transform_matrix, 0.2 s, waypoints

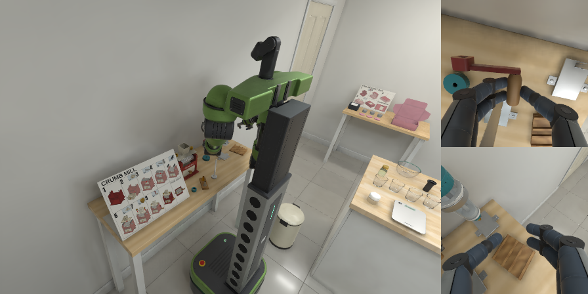R 372 -470 197, 49 -41 -77, -64 -77 -1, 36, tips 0 -27 145, 12 26 146, -12 26 146. L 511 -295 96, 7 2 -100, 15 -99 -1, 14, tips 0 15 143, 12 -16 146, -12 -16 146. Base. Camera -432 884 981, 50 -68 -53, -76 -64 11
right matrix: 0.585 -0.644 0.494 0.372 -0.497 -0.765 -0.409 -0.470 0.642 -0.006 -0.767 0.197; gripper: 0.036; thumb: 0.000 -0.027 0.145; index: 0.012 0.026 0.146; middle: -0.012 0.026 0.146
left matrix: 0.986 0.149 0.068 0.511 0.149 -0.989 0.017 -0.295 0.070 -0.006 -0.998 0.096; gripper: 0.014; thumb: 0.000 0.015 0.143; index: 0.012 -0.016 0.146; middle: -0.012 -0.016 0.146
base: 0.000 0.000 0.000

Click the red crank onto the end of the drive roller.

right matrix: 0.584 -0.644 0.494 0.371 -0.496 -0.765 -0.410 -0.470 0.642 -0.006 -0.766 0.197; index: 0.012 0.025 0.146
left matrix: 0.978 0.035 0.204 0.509 0.021 -0.997 0.072 -0.277 0.206 -0.066 -0.976 0.129; gripper: 0.000; thumb: 0.000 -0.013 0.127; index: 0.012 0.008 0.134; middle: -0.012 0.009 0.134
